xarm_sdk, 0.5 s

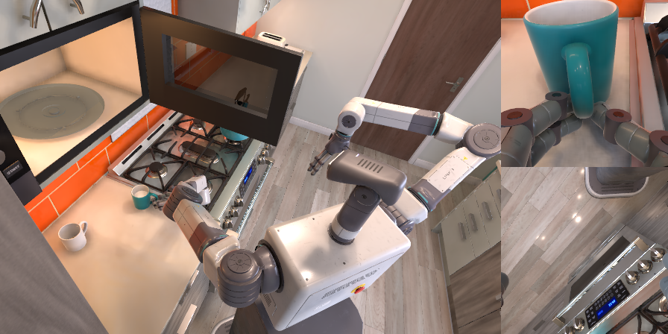R 319 -259 430, 0 0 -100, 0 100 0, 126, tips 0 -75 146, 12 74 147, -12 74 147. L 664 353 33, 47 80 -38, 83 -55 -12, 2, tips 0 13 144, 12 -3 145, -12 -9 147. Camera -227 451 1166, 60 -39 -70, -41 -90 15
right.set_servo_cartesian([319.5, -258.8, 429.9, 179.9, -0.1, 179.9])
right.set_gripper_position(850)
right.move_thumb(0.0, -74.9, 145.6)
right.move_index(11.5, 73.6, 146.7)
right.move_middle(-11.5, 73.6, 146.7)
left.set_servo_cartesian([663.7, 352.7, 32.6, -162.3, -66.3, 40.3])
left.set_gripper_position(12)
left.move_thumb(0.0, 12.9, 144.3)
left.move_index(11.5, -3.1, 144.6)
left.move_middle(-11.5, -8.9, 146.6)

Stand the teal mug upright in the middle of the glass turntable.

right.set_servo_cartesian([319.5, -258.9, 429.9, 180.0, 0.0, 179.9])
left.set_servo_cartesian([663.7, 351.9, 58.6, -153.6, -71.3, 31.9])
left.set_gripper_position(0)
left.move_thumb(0.0, -4.1, 135.3)
left.move_index(11.5, 7.8, 139.4)
left.move_middle(-11.5, 9.4, 137.4)
